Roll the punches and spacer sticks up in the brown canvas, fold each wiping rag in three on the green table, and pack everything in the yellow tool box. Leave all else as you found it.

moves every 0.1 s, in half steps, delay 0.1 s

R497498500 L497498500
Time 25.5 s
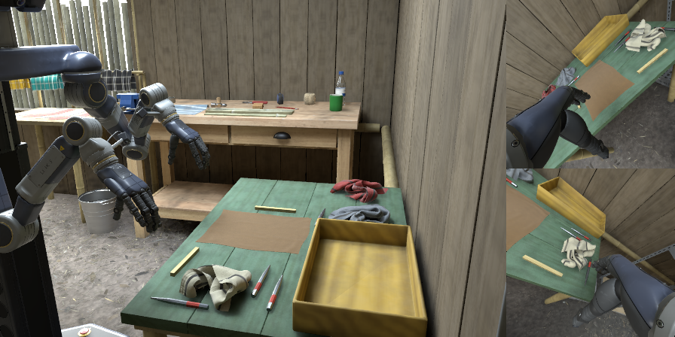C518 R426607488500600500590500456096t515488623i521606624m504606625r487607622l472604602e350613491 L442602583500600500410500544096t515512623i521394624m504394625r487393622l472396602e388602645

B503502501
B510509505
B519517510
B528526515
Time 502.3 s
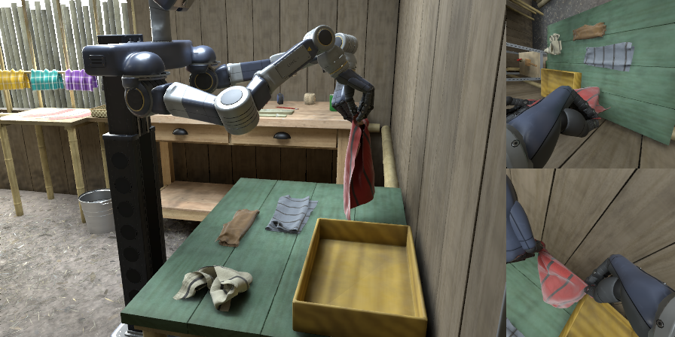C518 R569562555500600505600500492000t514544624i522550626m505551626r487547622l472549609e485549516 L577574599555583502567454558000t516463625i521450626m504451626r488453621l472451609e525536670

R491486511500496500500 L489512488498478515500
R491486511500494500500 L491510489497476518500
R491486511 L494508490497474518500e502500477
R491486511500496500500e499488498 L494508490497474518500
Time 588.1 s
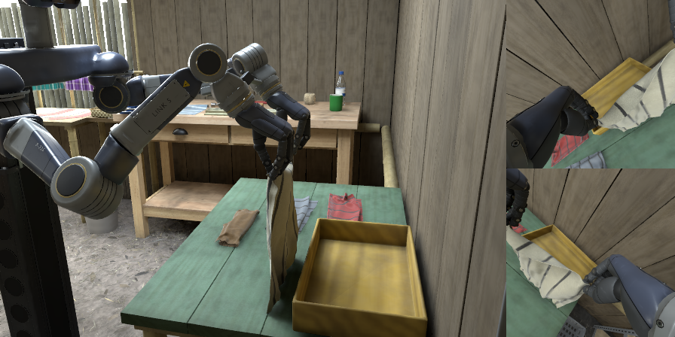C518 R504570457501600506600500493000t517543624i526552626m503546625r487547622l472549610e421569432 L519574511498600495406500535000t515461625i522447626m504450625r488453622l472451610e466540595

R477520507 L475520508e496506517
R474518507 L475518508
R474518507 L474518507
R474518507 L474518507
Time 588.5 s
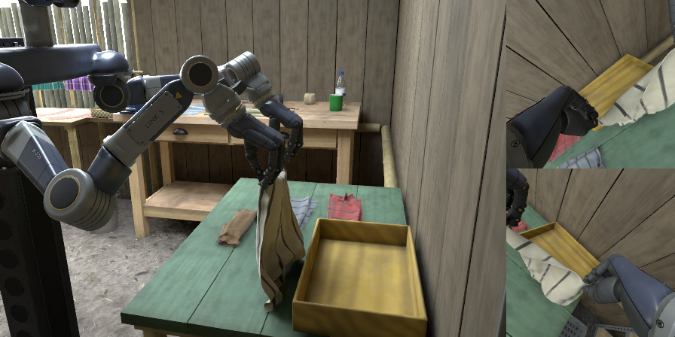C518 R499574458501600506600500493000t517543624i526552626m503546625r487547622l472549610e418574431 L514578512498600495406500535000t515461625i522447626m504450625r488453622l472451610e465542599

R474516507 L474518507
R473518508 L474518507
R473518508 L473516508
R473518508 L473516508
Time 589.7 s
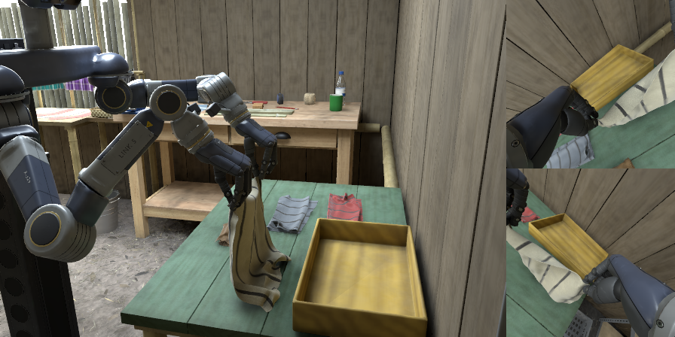C518 R484587463501600506600500494000t517543624i526552626m503546625r487547622l472549610e407588430 L498591517498600495406500535000t515461625i522447626m504450625r488453622l472451610e462548607

R478516506 L478516506
R481514506 L483514504
R489506502 L490508504
R494502502 L494502502
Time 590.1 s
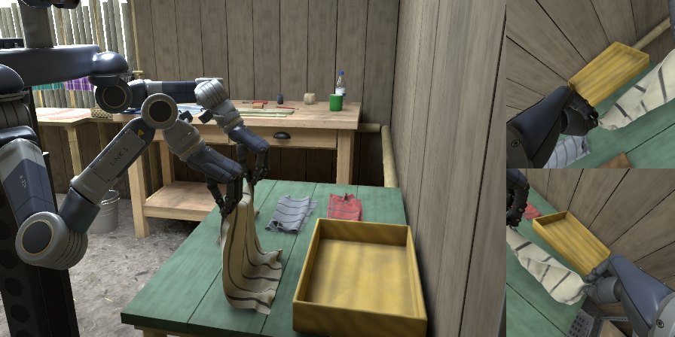C518 R480591464501600506600500493000t517543624i526552626m503546625r487547622l472549610e404591430 L494595518498600495406500535000t515461625i522447626m504450625r488453622l472451610e461550608

hold
hold
hold
hold
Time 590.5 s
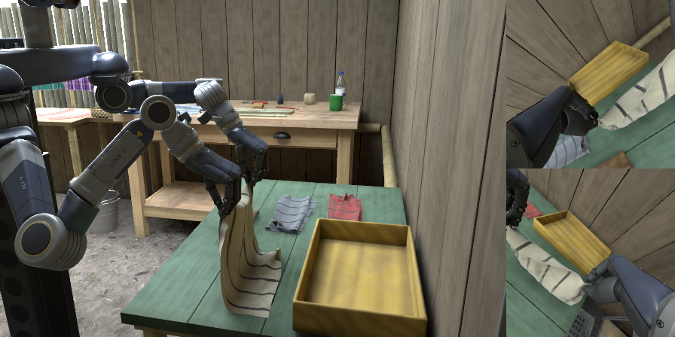C518 R479591464501600506600500493000t517543624i526552626m503546625r487547622l472549610e404592431 L494595518498600495406500535000t515461625i522447626m504450625r488453622l472451610e461550608

hold
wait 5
R499500498 L498500501
R502502499 L500502500
R506508498 L506508498
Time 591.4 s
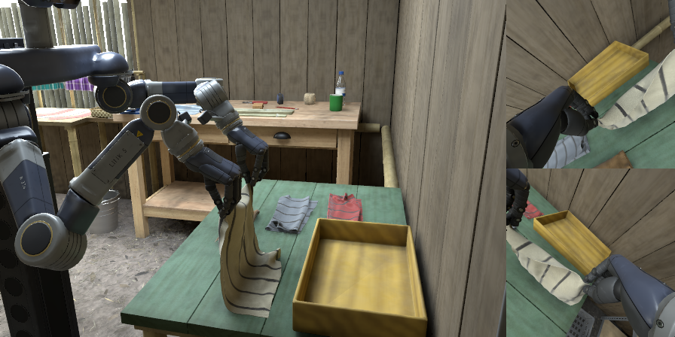C518 R480591464501600506600500493000t517543624i526552626m503546625r487547622l472549610e404592430 L494595518498600495406500535000t515461625i522447626m504450625r488453622l472451610e461550608

R510516496 L510516496
R517522496 L514522495
R520524496 L519524494
R520526496 L522526494
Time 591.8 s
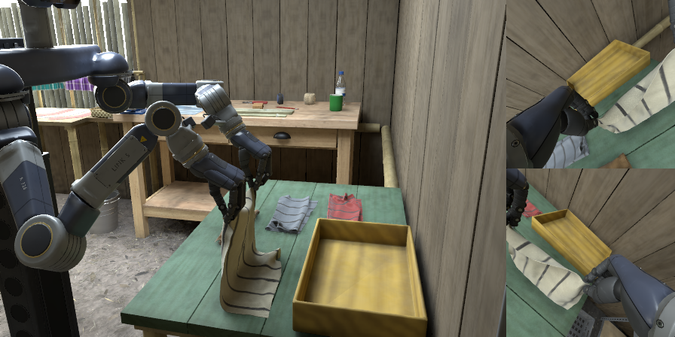C518 R483595463500600506600500493000t517543624i526552626m503546625r487547622l472549610e403593432 L497599517498600495406500535000t515461625i522447626m504450625r488453622l472451610e461553607

R520526493 L520526493e504510489
R522526492 L519526494e504508489
R520526493 L519526494
R520526493 L522526494
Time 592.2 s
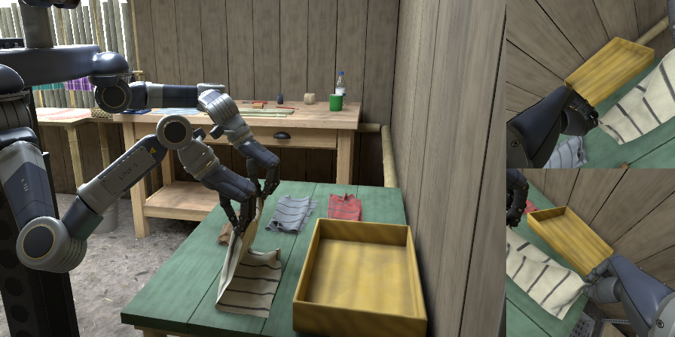C518 R487600461501600506600500493000t517543624i526552626m503546625r487547622l472549610e403594432 L501604516498600496406500535000t515461625i522447626m504450625r488453622l472451610e462555605

R522526494 L522526494
R522526494 L519526494
R520526496 L519526494
R520526493 L520526493
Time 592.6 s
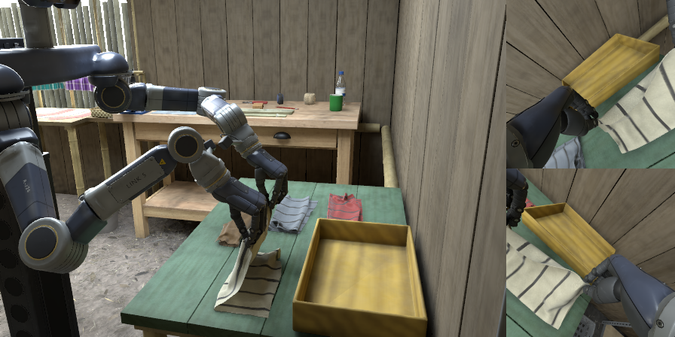C518 R493607459500600506600500494000t517543624i526552626m503546625r487547622l472549610e403595434 L507611514498600496406500535000t515461625i522447626m504450625r488453622l472451610e462559602

R520526493 L520526493
R522524494 L520526493
R522524494 L522524494e502508487
R520526493 L520524496e504506483
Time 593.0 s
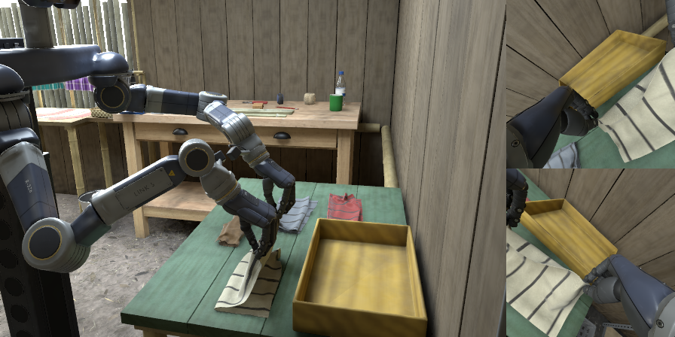C518 R498613458500600506600500494000t517543624i526552626m503546625r487547622l472549610e404595435 L512617512498600495406500535000t515461625i522447626m504450625r488453622l472451610e463561599

R519526494 L519526494e502510485
R517522496 L516522494e502510485
R514516495 L513516497
R509508498 L507508499
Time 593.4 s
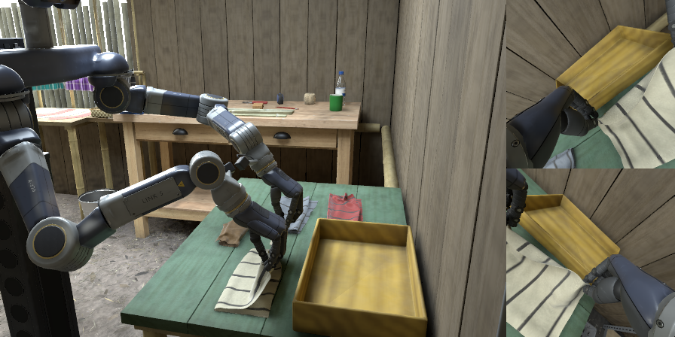C518 R503619457500600506600500494000t517543624i526552626m503546625r487547622l472549610e405595436 L516622511498600495406500535000t515461625i522447626m504450625r488453622l472451610e463563596

R502502499 L503504500
hold
R497500500
hold
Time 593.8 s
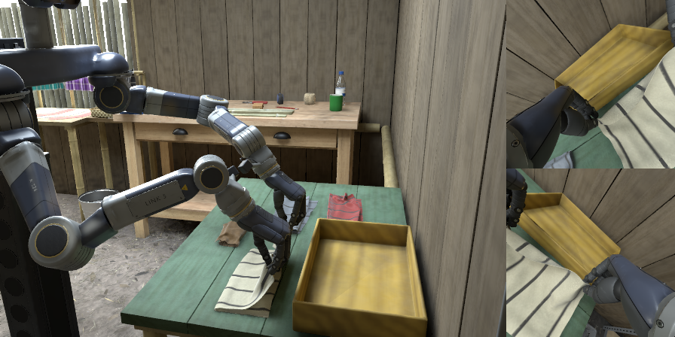C518 R504619456501600506600500493000t517543624i526552626m503546625r487547622l472549610e406595436 L517624511498600495406500535000t515461625i522447626m504450625r488453622l472451610e463564596

hold
R498498501
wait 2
R498496501
R503494500 L502496499
R509490498 L504492499
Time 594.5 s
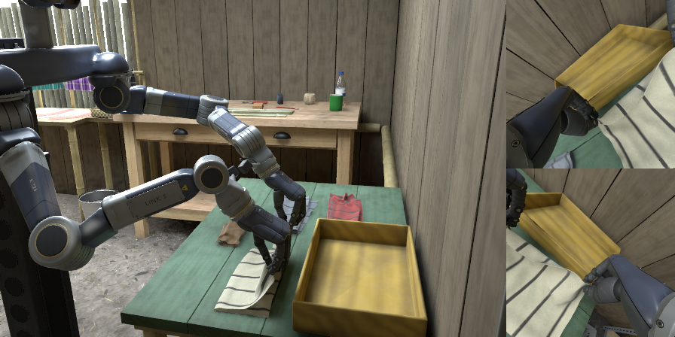C518 R504619456501600506600500493000t517543624i526552626m503546625r487547622l472549610e406595436 L517623511498600495406500535000t515461625i522447626m504450625r488453622l472451610e463564596

R512486495 L509488498
R513484497e516478494 L511486498
R514482498 L510488496
R513484497 L509490498
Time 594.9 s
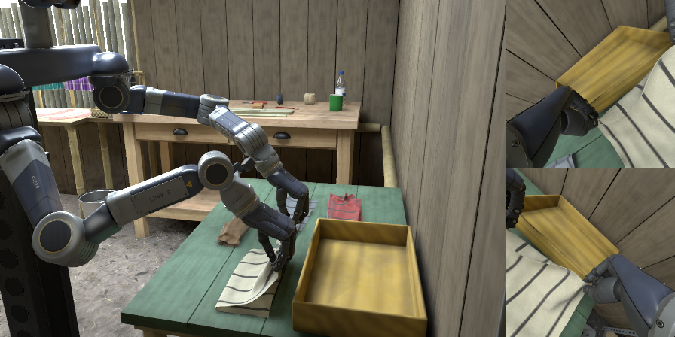C518 R507617456501600506600500493000t517543624i526552626m503546625r487547622l472549610e408592436 L519622510498600495406500535000t515461625i522447626m504450625r488453622l472451610e464563595

R509490498 L506492498
R503494497
hold
hold
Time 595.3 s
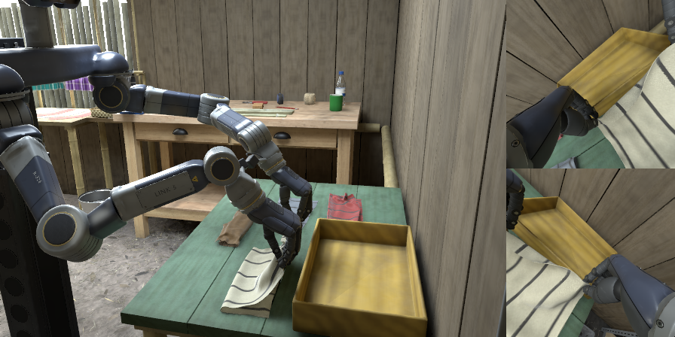C518 R509615455501600506600500493000t517543624i526552626m503546625r487547622l472549610e410590436 L521620510498600495406500535000t515461625i522447626m504450625r488453622l472451610e464562594

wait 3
R498500501
R496502501
R491508502 L496502501
R487514503 L494508502
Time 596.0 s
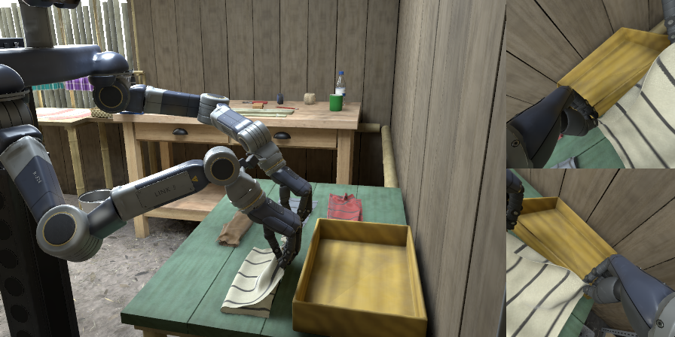C518 R509615455501600506600500493000t517543624i526552626m503546625r487547622l472549610e410591436 L521620510498600495406500535000t515461625i522447626m504450625r488453622l472451610e464562594

R484520503 L490512504
R481524506499500498500 L487514503
R480524507499500496500 L487516503499502498500
R477524507499500493500 L484516503
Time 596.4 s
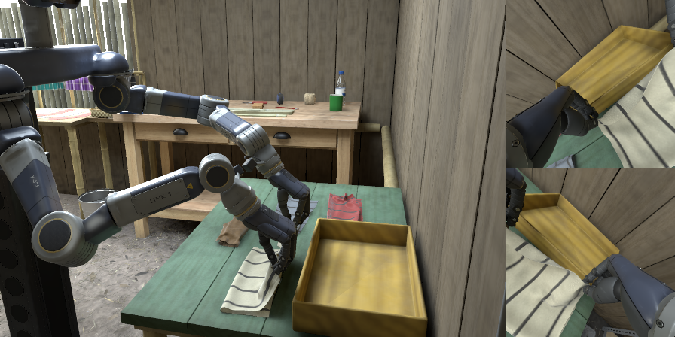C518 R506619456501600505600499493000t517543624i526552626m503546625r487547622l472549610e407594436 L520623510498600495406500535000t515461625i522447626m504450625r488453622l472451610e464563595

R474524507501500492500 L483516504500500497500
R474524507499500490500 L481516506
R474522504499500490500 L482516507500500497500
R476522505499500490500 L481516506499500498500e495510507
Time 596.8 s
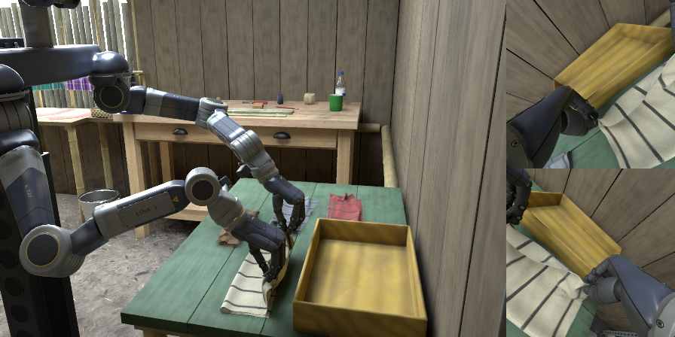C518 R501625457507600505600493493000t517543624i526552626m503546625r487547622l472549610e399601438 L516627511500600495406502535000t515461625i522447626m504450625r488453622l472451610e462566597

R475522508499500490500 L481516506497500497500e497506508
R474522507499500490500 L481514506e495506510
R474522507499500490500 L480514504500500497500e494512505
R474522507501500489500 L478512506500500497500
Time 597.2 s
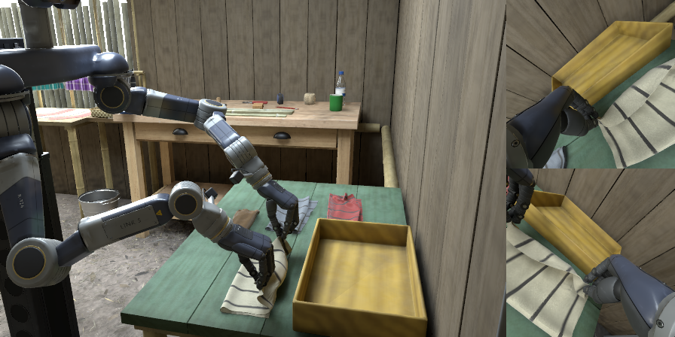C518 R496630458516599504599484493000t517543624i526552626m503546625r487547622l472549610e388609442 L512631512502600494407504535000t515461625i522447626m504450625r488453622l472451610e461569599

R474522507501502489500 L478514506
R474522507498502489500 L480512507499500498500
R473522508498500489500 L480512504497500497500
R474520507499500490500 L481510503
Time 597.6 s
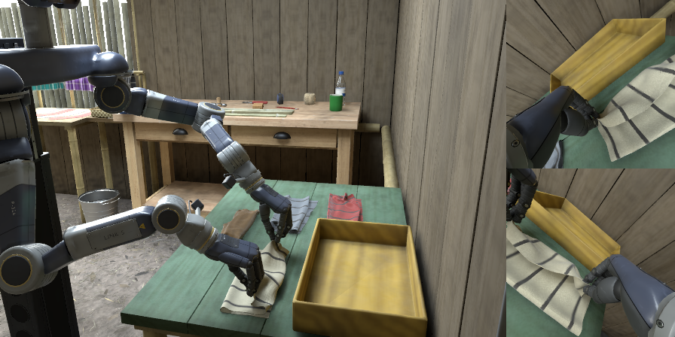C518 R491636460524597504597476493000t517543624i526552626m503546625r487547622l472549610e377615450 L508634514504600493407506535000t515461625i522447626m504450625r488453622l472451610e459572602

R478518506499500490500 L486508505
R481516506501500492500 L490506504
R487508503500500494500
R493502501 L496500501
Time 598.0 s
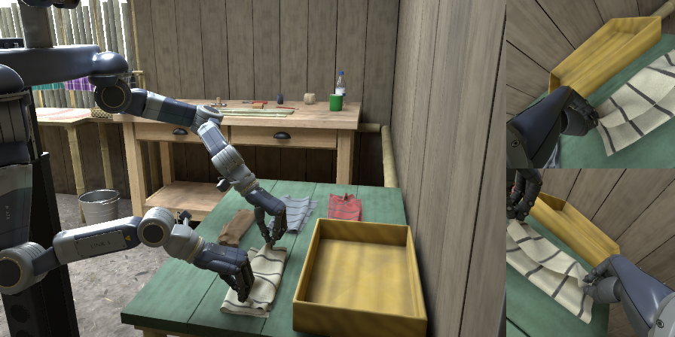C518 R487639461530595504595470493000t517543624i526552626m503546625r487547622l472549610e371618456 L506635514504600493407507535000t515461625i522447626m504450625r488453622l472451610e458573603

hold
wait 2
R497500500
L496500501
R496500501 L491502502
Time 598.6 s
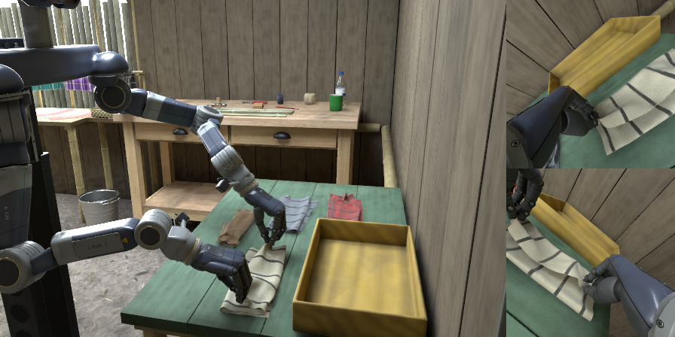C518 R486640461531595503595469493000t517543624i526552626m503546625r487547622l472549610e370618458 L506636514504600493407507535000t515461625i522447626m504450625r488453622l472451610e458574603

R491500502 L490504504
R489500502 L488504505
R490500501 L486504505e498500504
R494498502
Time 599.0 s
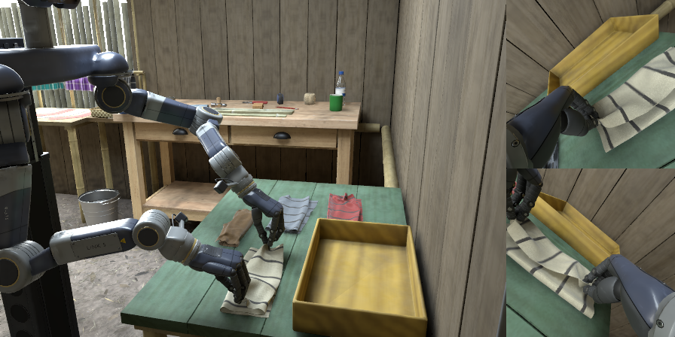C518 R485640461531595503595469493000t517543624i526552626m503546625r487547622l472549610e368619459 L504637515504600493407507535000t515461625i522447626m504450625r488453622l472451610e457574604

L496500501
hold
R497500500 L497500500
hold
hold
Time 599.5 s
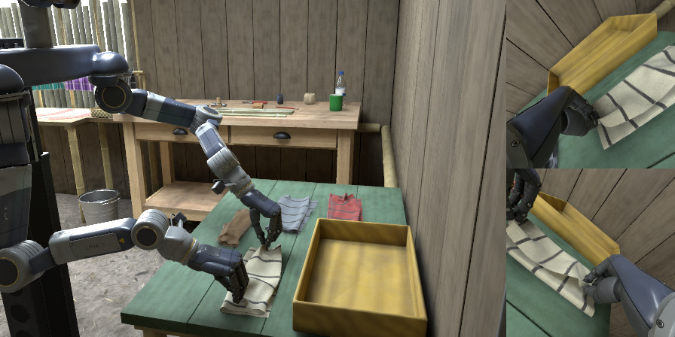C518 R485640462531595503595469493000t517543624i526552626m503546625r487547622l472549610e368619460 L503637515504600493407507535000t515461625i522447626m504450625r488453622l472451610e457574604

Rt501524489m501494497
Rt500514494i495489496m501502499r500506501l499506501 Lt502484493i498509496m500499499r499494501l499495501
Rt499494499i496504499m500514501r499517502l498515501 Lt501503498i499491500m500488500r499484501l498486501
Rt499481500i498518500m500525501r499525501l499522500 Lt500516499i499483499m500480501r500477500l499480500
Rt500477501i498519500m500521502r500517499l501519499 Lt500520500i499483500m500483500r500480500l501480499
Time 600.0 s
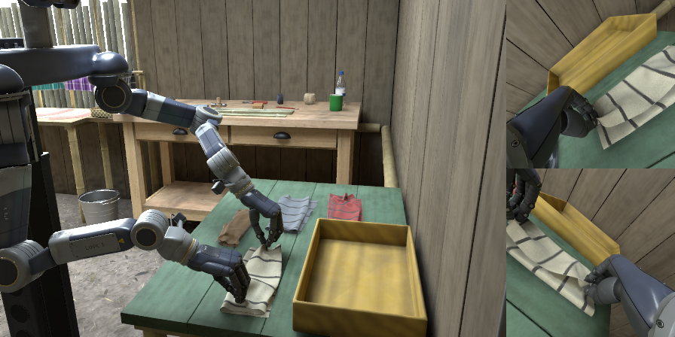C518 R485640462531595503595469493005t515538623i523557626m503558625r486562624l471563611e368619460 L503637515504600493407506535008t515463623i521441626m504439625r487439622l471438610e457574604

Ri498516499m501514500r501510498l502510499 Lt500516501i500487499m500489500r501489499l502488499
Rt500493500i498506499l501505499 Ll501494499
Lt500501501i500498500
Ll500499500
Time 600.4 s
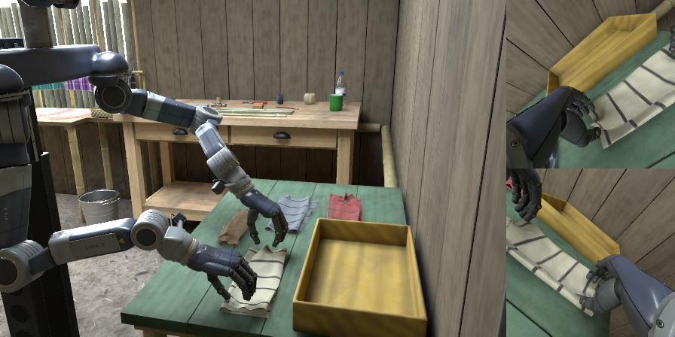C518 R485640462531595503595469493036t515521624i521572625m504572626r487572622l472574609e368619460 L503637515504600493407507535035t515479624i521428625m504428625r488428621l472426609e457574604

Lt500499500
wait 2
R496498501
L496498501
hold
R496500501 L496500501
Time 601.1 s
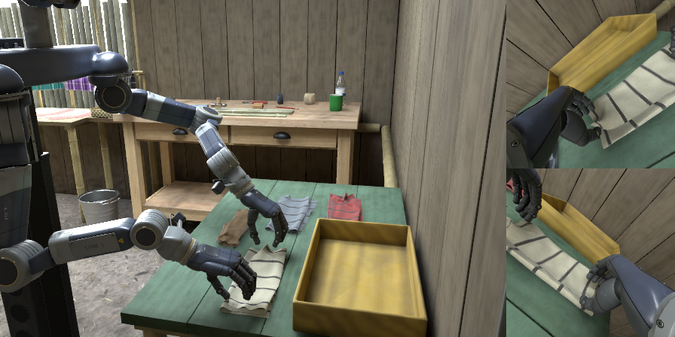C518 R484640462531595503595469493036t515521624i521572625m504572626r487572622l472575609e368619460 L502637515504600493407507535035t515478624i521428626m504428625r488428621l472425609e457574604

L496500501
R493498501 L494498502
R493496501 L493498504
R491496502 L491498502
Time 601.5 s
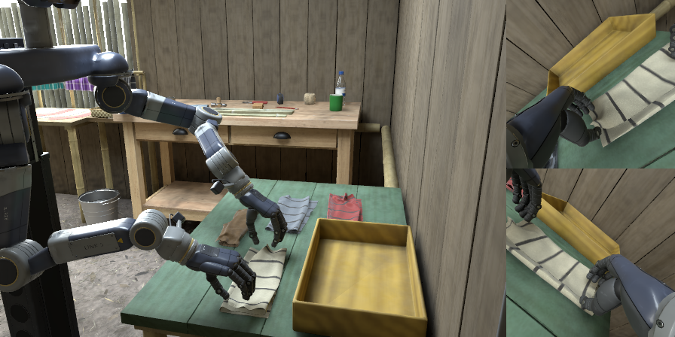C518 R484640462531595503595469493036t515521624i521572625m504572626r487572622l472575609e367619461 L502637515504600493407507535035t515478624i521428626m504428625r488428621l472425609e456575605

R489496502 L491496502
R489498502 L490496504
R490496504 L489496502
R490494504 L489496502
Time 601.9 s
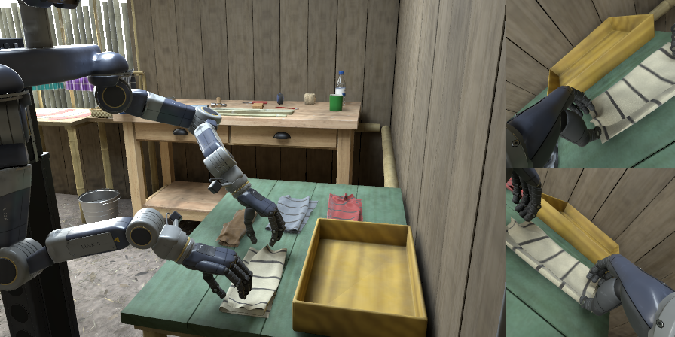C518 R482639462531595504595469493036t515521624i521572625m504572626r487572622l472575609e366620463 L500637516504600493407507535035t515478624i521428626m504428625r488428621l472425609e456575606

R487490503500500503500 L489492502
R486484502500500506500 L487486503
R484480503500500506500 L486482505
R486474505501500507500e510496475 L484478503
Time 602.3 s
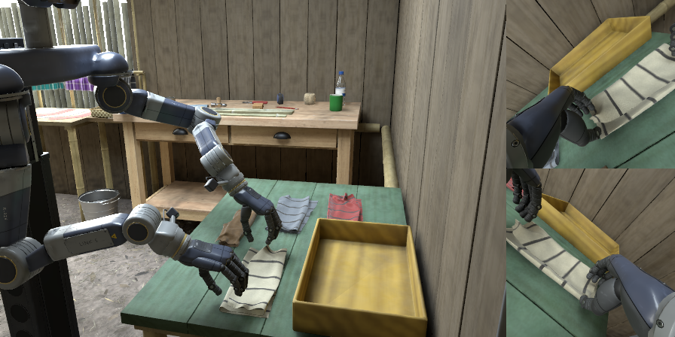C518 R480637463529596503595471493036t515521624i521572625m504572626r487572622l472575609e365620464 L498635517504600493407507535035t515478624i521428626m504428625r488428621l472425609e455575607

R487470503501502510500 L484474503
R490462501499504511500 L484466500502500499500e505484503
R493454501501504513500 L484460500e508476501
R496448501500504516500 L485454498502500499500e510474499
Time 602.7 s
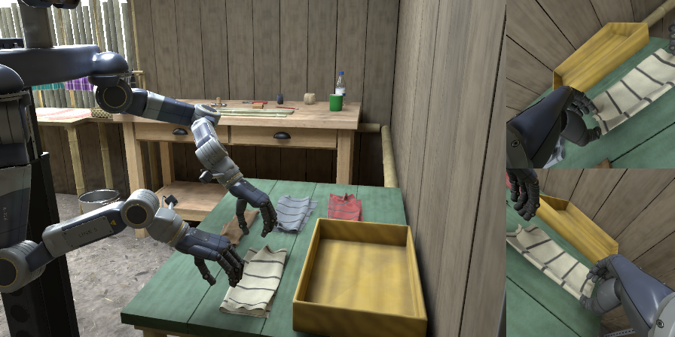C518 R477631464523597503597478491036t515521624i521572625m504572626r487572622l472575609e369619458 L495630517505600493407507535035t515478624i521428626m504428625r488428621l472425609e456573608

R497448503500504516500 L486452496e510476496
R497452503501504513500 L486458496e509482495
R496460501499504508500 L490466498502500499500e509482495
R497476500500504506500 L494478500
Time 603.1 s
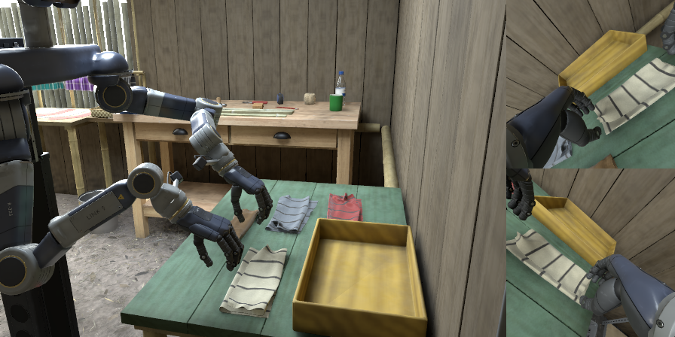C518 R476619464512599503599489488036t515521624i521572625m504572626r487572622l472575609e381612445 L492619516505600494407507535035t515478624i521428626m504428625r488428621l472425609e458567608

R497490500 L496488501
hold
R498498501
hold
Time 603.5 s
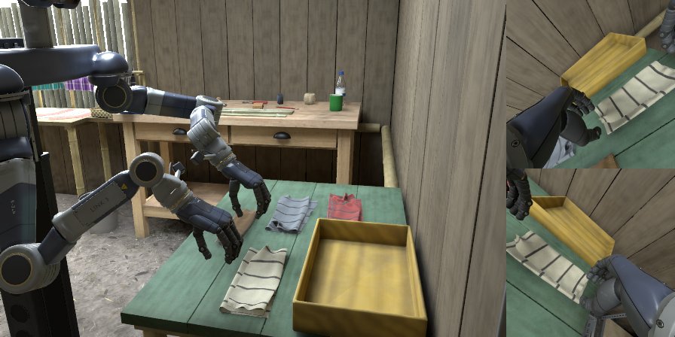C518 R476617464510599502599491486036t515521624i521572625m504572626r487572622l472575609e383612445 L492617517506600494407508535035t515478624i521428626m504428625r488428621l472425609e458566608

hold
Rt500497500i500503500m500503500r500504500l500503500 L499500498t500504500i500497500m500496501r500496500l500497500
R500504500 L499504498
R502514499 L499514496m500497500
R503524500501500502500 L499524493498500501500
R506532500503502500500 L499532490
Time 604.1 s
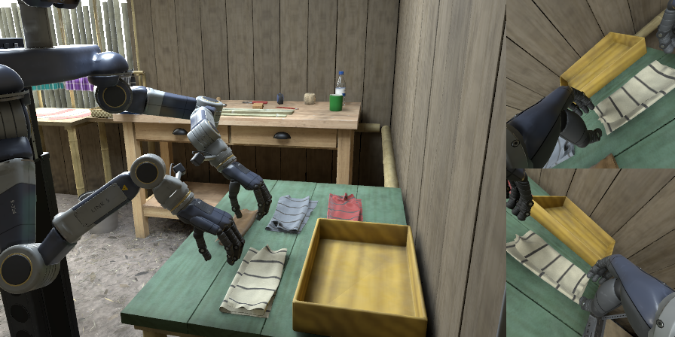C518 R476619464510599503599491486041t515519624i521575625m504575626r487576622l472577609e382612445 L492619516506600494407507535041t515481624i521425626m504425626r488424621l472423609e458567608

R509538498 L501538489497502500500
R509542498503502500500 L499540487
R507542499 L501542489e498520489
R507542499503502500500 L501542489497500500500e498518489
